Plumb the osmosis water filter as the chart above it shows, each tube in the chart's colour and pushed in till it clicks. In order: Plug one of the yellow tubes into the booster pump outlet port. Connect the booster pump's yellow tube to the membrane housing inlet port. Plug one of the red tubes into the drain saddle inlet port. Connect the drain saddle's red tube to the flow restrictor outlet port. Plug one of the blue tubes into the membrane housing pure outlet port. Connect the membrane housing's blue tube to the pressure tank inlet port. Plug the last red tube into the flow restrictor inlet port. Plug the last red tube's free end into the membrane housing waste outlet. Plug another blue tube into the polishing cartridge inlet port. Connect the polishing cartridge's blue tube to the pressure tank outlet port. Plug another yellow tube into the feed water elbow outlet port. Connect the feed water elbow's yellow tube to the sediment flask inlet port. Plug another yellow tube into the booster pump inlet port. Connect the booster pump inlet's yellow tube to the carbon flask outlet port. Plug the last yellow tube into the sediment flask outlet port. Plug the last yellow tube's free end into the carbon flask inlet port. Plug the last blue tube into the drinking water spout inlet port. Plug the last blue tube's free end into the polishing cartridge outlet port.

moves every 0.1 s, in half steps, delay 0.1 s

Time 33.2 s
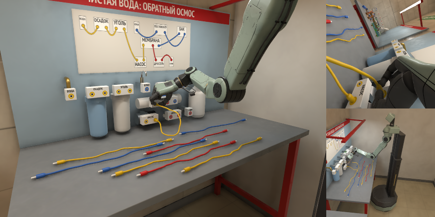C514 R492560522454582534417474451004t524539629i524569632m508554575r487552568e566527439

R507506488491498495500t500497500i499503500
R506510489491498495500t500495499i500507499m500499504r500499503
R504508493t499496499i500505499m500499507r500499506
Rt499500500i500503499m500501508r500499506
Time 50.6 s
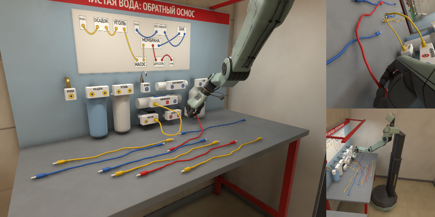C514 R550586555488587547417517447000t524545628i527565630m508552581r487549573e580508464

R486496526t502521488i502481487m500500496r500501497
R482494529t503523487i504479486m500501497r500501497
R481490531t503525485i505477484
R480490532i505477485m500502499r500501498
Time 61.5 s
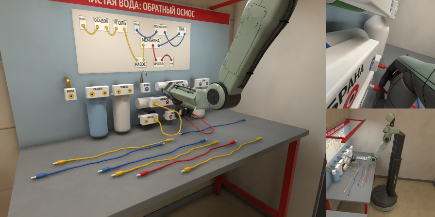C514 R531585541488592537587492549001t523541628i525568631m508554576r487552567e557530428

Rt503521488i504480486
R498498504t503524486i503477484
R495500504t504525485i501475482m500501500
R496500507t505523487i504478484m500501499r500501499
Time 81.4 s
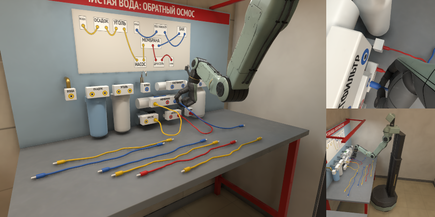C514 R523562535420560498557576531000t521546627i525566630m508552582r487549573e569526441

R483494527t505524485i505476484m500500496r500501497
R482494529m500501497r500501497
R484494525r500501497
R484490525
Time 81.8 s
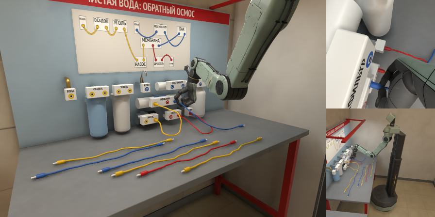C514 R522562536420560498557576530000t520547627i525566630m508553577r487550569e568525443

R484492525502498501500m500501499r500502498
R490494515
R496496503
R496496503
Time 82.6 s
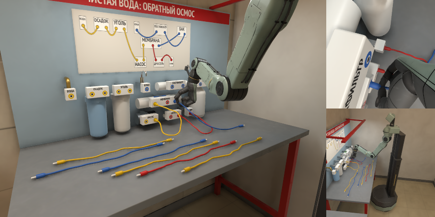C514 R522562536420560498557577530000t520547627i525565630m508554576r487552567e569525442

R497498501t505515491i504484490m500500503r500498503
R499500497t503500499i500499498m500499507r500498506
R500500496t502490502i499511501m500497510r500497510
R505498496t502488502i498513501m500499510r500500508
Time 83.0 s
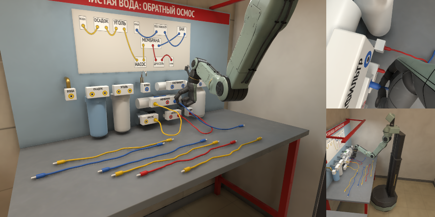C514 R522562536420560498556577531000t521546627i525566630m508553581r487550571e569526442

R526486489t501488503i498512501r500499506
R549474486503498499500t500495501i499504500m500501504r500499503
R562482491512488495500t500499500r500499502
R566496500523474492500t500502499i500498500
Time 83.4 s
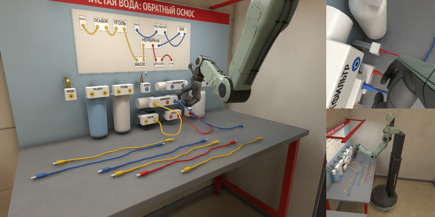C514 R530559534421561498557575534013t522534629i523579631m508552589r487548579e571527440

R566512509531464485500
R568524512537458479500
R571526511538456475500
R575526509538456473500
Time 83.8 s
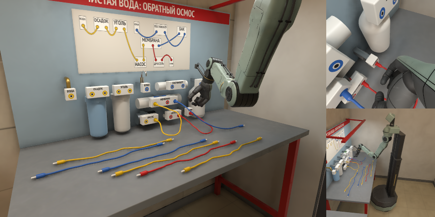C514 R545562535431572492551556566010t522536628i523577631m508552590r487549580e576530435

R576526507536458467500
R579526506534458464500
R580526503531460460500
R583522502530462457500
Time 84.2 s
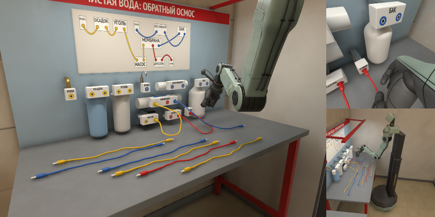C514 R564569537454588494534524591010t522536628i523577631m508552590r487549580e581533428

R585522499527462455500
R586520497525462454500
R587516495522464451500
R588512493522466448500
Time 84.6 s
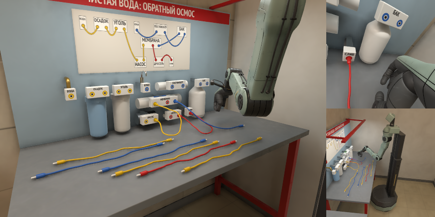C514 R587574537492600506505495600010t522536628i523577631m508552590r487549580e584536420

R587510491518468446500
R585508490515470447500
R581506489513472448500
R572508489509476450500
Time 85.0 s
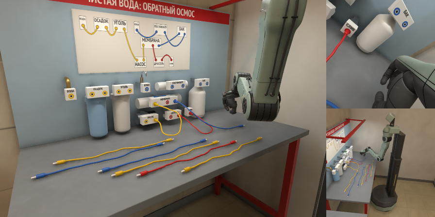C514 R608576536528594520477486596010t522536628i523577631m508552590r487549580e585538413

R565518490506480455500
R556530489505484462500
R534544491503490474500
R516548495502496488500
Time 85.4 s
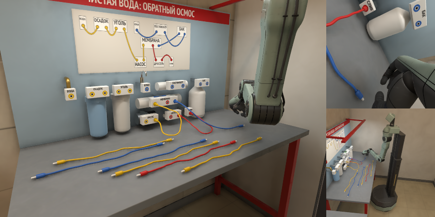C514 R620580534549583528463491592010t522536628i523577631m508552590r487549580e585538409

R504532497
hold
hold
hold
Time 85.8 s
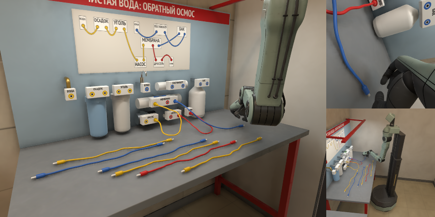C514 R621585534551581529462491592010t522536628i523577631m508552590r487549580e585539408

R498530499498500499500
R498558499498502499500i500498500
R498558499t500503500i501495500
R498544499
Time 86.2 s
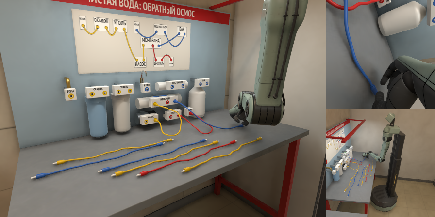C514 R621595534552581528463492592008t522536628i524575631m508552590r487549580e585539408

R499524497t500503500i501495500
Rt500503500i500495500
R499506497500500500500i500495500
Ri501495500
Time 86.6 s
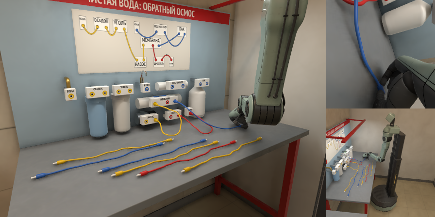C514 R621597533552581528463492592003t522539628i524571631m508552590r487549580e585538409

Rt501500499i501497498m500500499
Rt501505497i501493496m500500497r500500497
R499504497499500497500t502511495i502489494m500499496r500500496
R499490497502500492500t502511495m500500496
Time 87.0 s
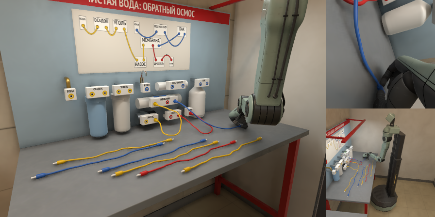C514 R621597534552580528463492592002t522540628i524569630m508552588r487549578e585539408

R501474498505500482500t502513495i502488494m500500496r500500497
R498450504506496472500t502512495i502489495m500500496r500500497
R493436510503492465500t501508497i501493497m500500496r500500497
R487438516494486465500t501506498i501494498m500500496r500501497
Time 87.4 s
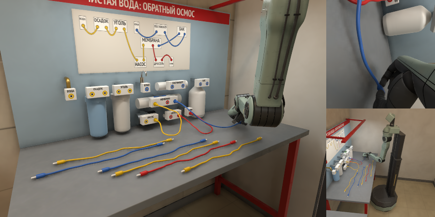C514 R621589534564570532459495591001t522540628i525568631m508552583r487549574e583539406

R484448521484480466500i501494497m500500496r500501497
R478452529475472466500m500500496r500501497
R471452532471466466500t501508496i501493496m500501497r500501497
R463450530468462467500t502509496i502492496
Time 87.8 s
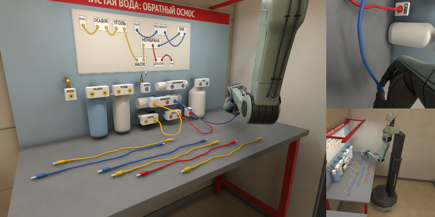C514 R617577540574556537445520581001t522540629i524568631m508552578r487550570e582538410

R459448530469460469500t502510495i502491495m500502499r500501498
R455446528470458472500t502512495i502489494m500501499r500501499
R451446523471454473500t502513494i502488493
R450448521473452474500
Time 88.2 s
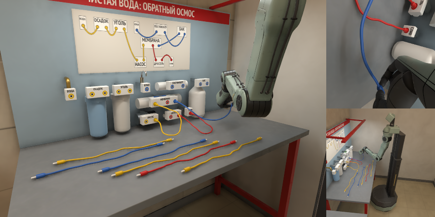C514 R608565546573548549432551553002t522540629i524568631m508554576r487551568e582536421

R447448519475452475500
R444446515477450476500
R443446512478448477500
R442446510480448478500
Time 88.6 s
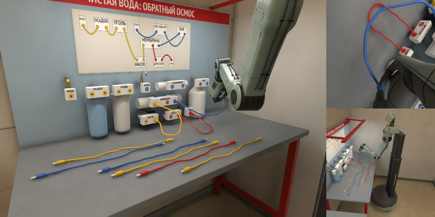C514 R595553551560545566431571514002t522540629i525568631m508554576r487551568e580532430

R441448509481450481500
R444456511484454484500
R445464518489460487500
R446472532492468489500
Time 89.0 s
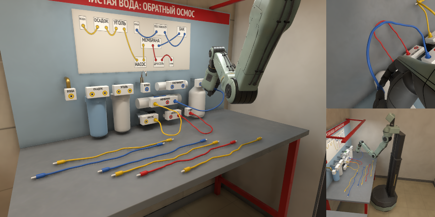C514 R581542553539547579443580481002t522540629i525568631m508554576r487551568e577528439

R446478546493476492500
R454486548495488497500
R465494543498496499500
R480498523
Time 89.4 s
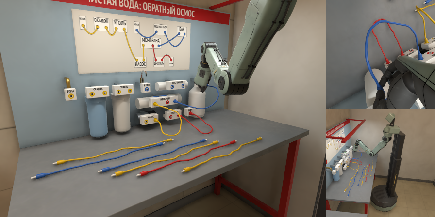C514 R570538563530548582451582470002t522540629i525568631m508554576r487551568e573521449

hold
Rt502512495i502489494
Rt501507496i501493496r500501499
Rt501506497i500494497
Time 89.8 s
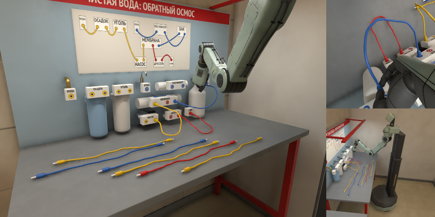C514 R568538565529548583452582470002t522540629i525568631m508554576r487551568e572519452

hold
R499498502
R496494503
R495494504
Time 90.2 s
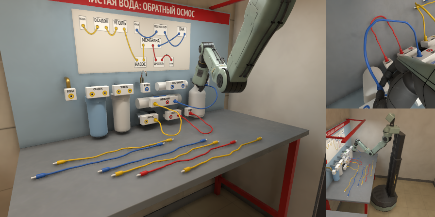C514 R568538565529548583451582470002t522540629i524568631m508554576r487552567e572519452

R494498506
R495500509
R495500509
hold
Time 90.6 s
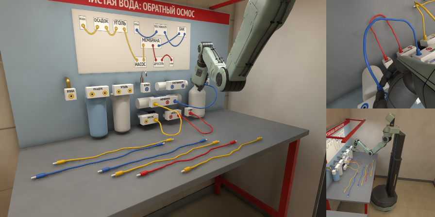C514 R567538567529548583451582470002t522540628i524568631m508554576r487552567e571518453

hold
R499498502t501508497i501492496
Rt502511495i502490494r500499501
R498498504t502515493i503486492
Rt503518491i504483490
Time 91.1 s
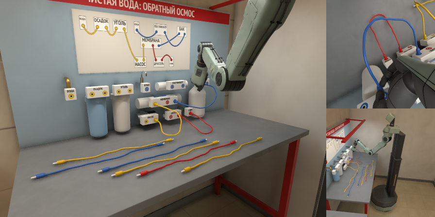C514 R567538567529548583451582470002t522540628i524568631m508554576r487552567e571517454

R498498504t503520489i504481488
R497500505t503523487i504479485
R496498507t504525485i506477483
R493498510t504526484i506476482
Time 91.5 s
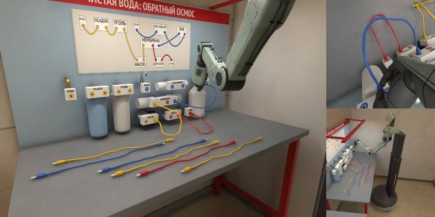C514 R567538567529548583451582469002t522540629i524568631m508554576r487551568e571517454

R492498511
R492498514i506476483
R491496516
R491496516
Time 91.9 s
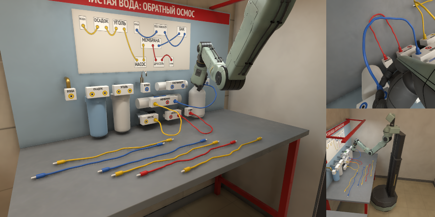C514 R566538568529548583451582469002t523540629i524568631m508554576r487551568e571517455

hold
hold
R498498508
R498498508
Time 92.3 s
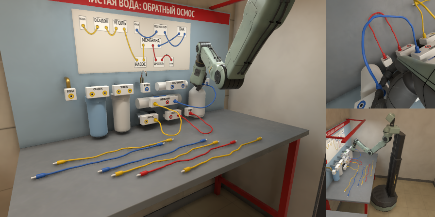C514 R565537569529548582451582469002t525540629i524568631m508554576r487551568e570516455

Rt500523487i505479486
R500498504t500510495i502490495
R502500501t500499500i500499500
R502502501i500501500
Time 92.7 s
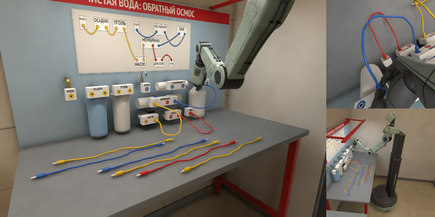C514 R565537569529548583451582469002t525540629i524568631m508554576r487551568e570516455

Rt500499500
R505500496498502499500t500499500i500502500
R508500490496506498500t500497500i500503500
R512502491495508497500t500495500i499505499
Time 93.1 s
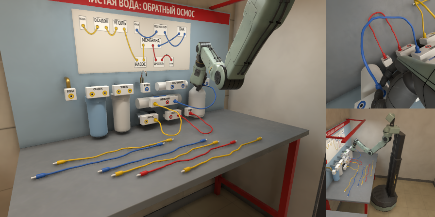C514 R565538569530548582451582469004t525539629i524570631m508554576r487551568e570516455

R516506491495508497500t500497500
R514504496496506498500t499500500m500499506r500498505
Rt498502500i500501500m500498509r500499506
Rm500498509r500499506
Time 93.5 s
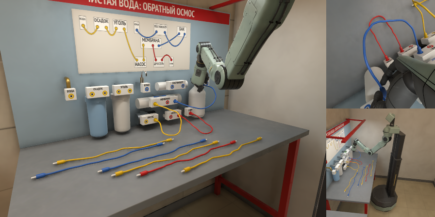C514 R568539567535550579451582469010t525536629i524575630m508553577r487551569e570516455

Rt498501500m499500507r500499506
Ri500499500m499501505r500498506
R501500498t499504500i500496500
Ri500495500r500500502
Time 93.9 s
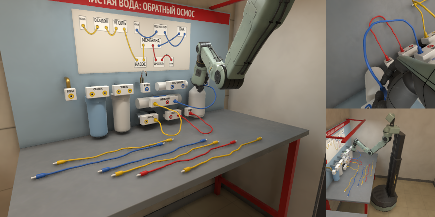C514 R568539567535550579451582469007t523537629i524575630m508552588r487549577e570516455

Ri501495500m500500501
Rt500503500i501495500
Ri501495500
Rt500503500i499500500
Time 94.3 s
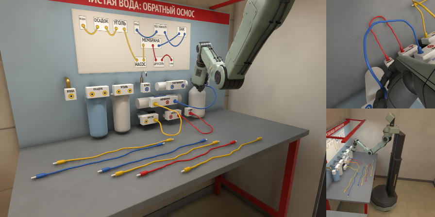C514 R569539567535550579451582469001t522541629i525570631m508552589r487548579e570516455

Rt501506497i501493497m500500499r500500499
Rt502515492i503485491m500500496r500500497
Rt503522487i505478486r500500496
Rt503523486i505477485m500500496
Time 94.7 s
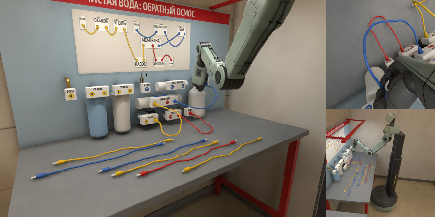C514 R569539567535550579451582469000t523543628i525567631m508552588r487549578e570516455

R500500500t504525484i505476483m500500496r500500497
R499500502r500500497
R496498507t504525485m500500496r500500497
R491498513m500500496r500501497
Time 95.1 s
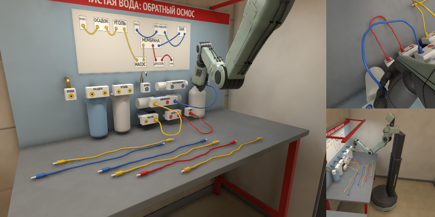C514 R569539567535551579451582469000t522544627i525566630m508552583r487549574e571516456

R486498517r500501497
R483498523m500500497r500501497
R479498525
R477498526m500501498r500501498
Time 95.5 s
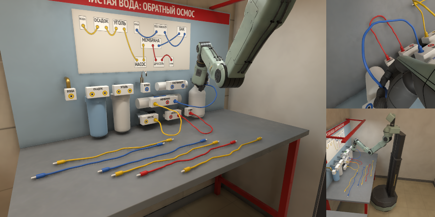C514 R569539568536551578451582469000t523544627i525566629m508553578r487550570e570515457

R477496526
R480498524
R488498514i505477485m500501499r500501499
R495498502
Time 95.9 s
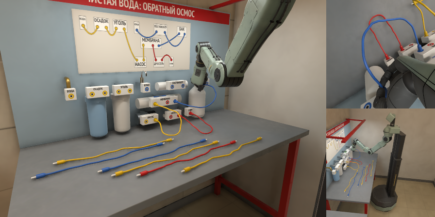C514 R568539569536551578451582469000t523544626i525566629m508553577r487551568e570514458

R497500501
R497500501
hold
R496500503
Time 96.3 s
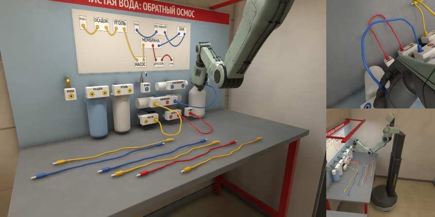C514 R568539568535550579451582469000t523544627i525566630m508554576r487551567e570515456

hold
R497500501t503519489i504482488m500499502r500499502
R498500499t501506497i501496496m500496505r500499506
Rt500494501i499509500m500499511r500499506
R499500497t499491502i498511501m500500507r500497508
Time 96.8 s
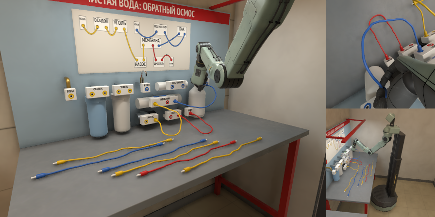C514 R568539568535550579451582470000t523544627i525566630m508553578r487550570e570515456

R498492478t499490502i498511501m500500504r500498507
R495480454500502500500t499494501i499505501m500500503
R501480448504506514500t500499500i500501500
R508490456509512530500i500499500m500501504
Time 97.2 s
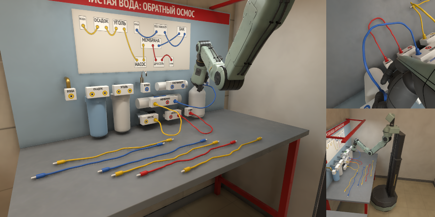C514 R568536563535550579451582470012t522534629i523578631m508552586r487548579e570518453

R516498470513516543500
R519502481514520553500
R522500480514524558500
R522496473514524558500
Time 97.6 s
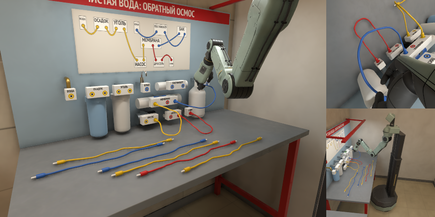C514 R570535556529554579425565484011t522535629i523578631m508552590r487548579e577525444

R521496461512526557500
R521496452510528558500
R521500445508528557500
R523506437506530556500
